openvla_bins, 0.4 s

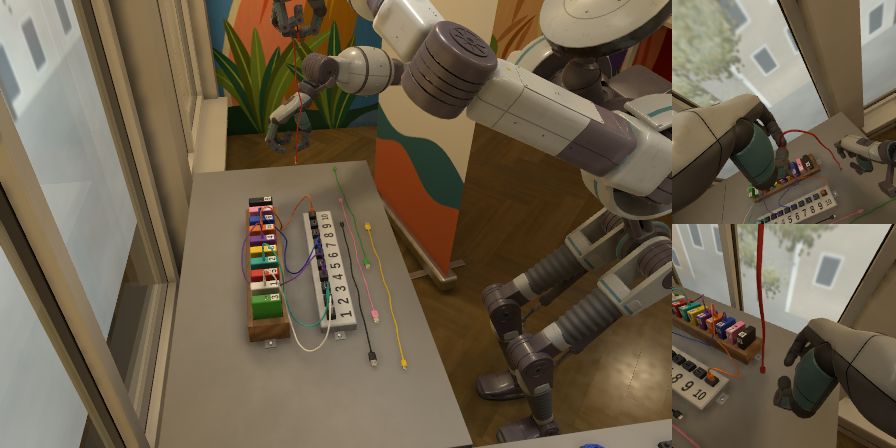R -131 -203 1467, 8 96 28, -95 16 -28, 10, tips 24 37 133, 26 79 135, 9 54 93. L -87 -422 1170, 0 79 61, 99 -9 12, 0, tips 24 -45 133, 28 -67 136, 9 -56 78. Base. Camera 880, 0 -79 -61

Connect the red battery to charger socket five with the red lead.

140 145 107 130 129 129 22 128 128 128 128 128 128 128 128 128 128 128 128 128 128 128 0 128 128 128 128 128 128 128 128 128 128 128 128
